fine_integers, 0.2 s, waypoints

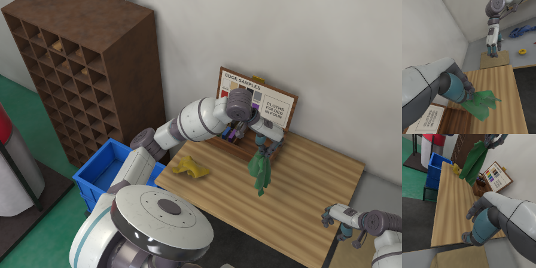R 587 -370 198, 1 1 -100, 48 88 1, 42, tips 21 27 154, 30 90 155, 6 89 154. L 655 -42 367, 0 0 -100, -48 88 0, 0, tips 19 -47 154, 31 -61 155, 6 -63 154. Base. Camera -220 -305 1524, 54 34 -77, 52 -85 -1
58704,-36966,19756,7701,30385,124,4166,2110,2728,15350,3027,8961,15484,558,8907,15431,65548,-4233,36707,-7841,30402,20,0,1899,-4740,15417,3098,-6125,15451,605,-6323,15415,0,0,0

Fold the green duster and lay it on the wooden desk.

58703,-36967,19756,7701,30385,124,4171,2133,2716,15352,3024,8968,15481,563,8883,15427,65546,-4231,36713,-7847,30400,22,0,2572,-8400,13840,2789,-3907,14458,668,-5420,14921,7,8,-1
